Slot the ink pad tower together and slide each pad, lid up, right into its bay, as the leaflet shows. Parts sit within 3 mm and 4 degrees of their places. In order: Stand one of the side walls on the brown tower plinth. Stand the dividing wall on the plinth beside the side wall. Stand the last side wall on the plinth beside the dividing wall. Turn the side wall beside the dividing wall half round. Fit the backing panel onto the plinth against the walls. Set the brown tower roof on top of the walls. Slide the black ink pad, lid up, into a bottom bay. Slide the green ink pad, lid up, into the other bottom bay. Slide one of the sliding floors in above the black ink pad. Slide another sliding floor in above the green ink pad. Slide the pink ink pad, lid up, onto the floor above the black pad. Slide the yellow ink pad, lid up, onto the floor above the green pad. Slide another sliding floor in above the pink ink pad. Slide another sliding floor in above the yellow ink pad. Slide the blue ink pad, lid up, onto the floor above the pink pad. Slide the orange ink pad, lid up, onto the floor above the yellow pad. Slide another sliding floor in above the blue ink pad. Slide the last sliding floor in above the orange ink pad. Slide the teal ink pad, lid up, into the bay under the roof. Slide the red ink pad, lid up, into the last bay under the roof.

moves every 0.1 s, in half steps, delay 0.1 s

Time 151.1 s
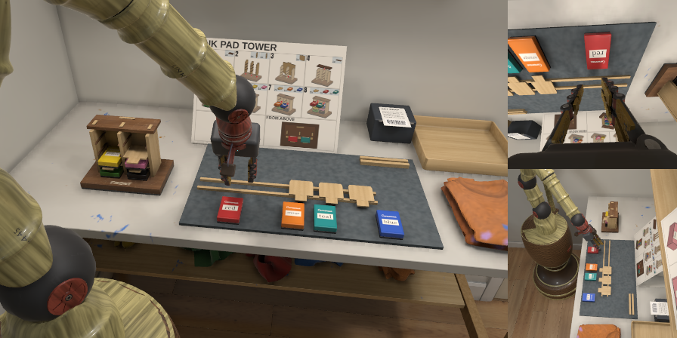C535 R498645447503590544400499510038e443514361

R615510497
R608508499
R595508498
R569510497
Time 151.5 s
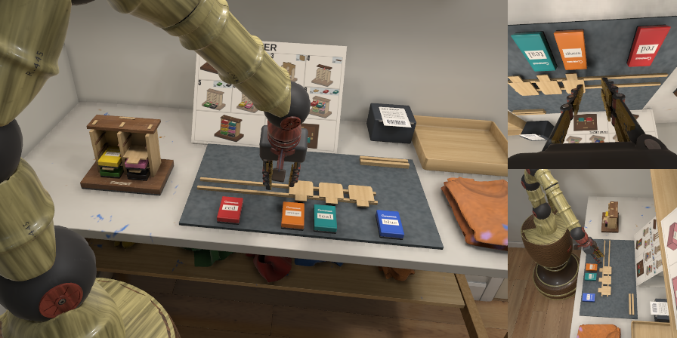C535 R521648447503590543400499510038e456519368

R542512497
R518510497
R506506500
hold
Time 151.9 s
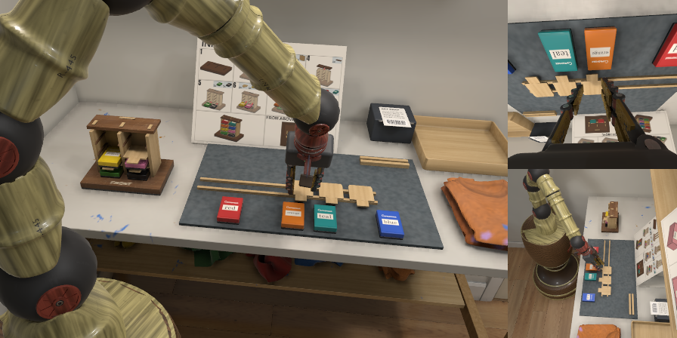C535 R529651447504590543401499510038e461521370

hold
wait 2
R498498499
R497498500
hold
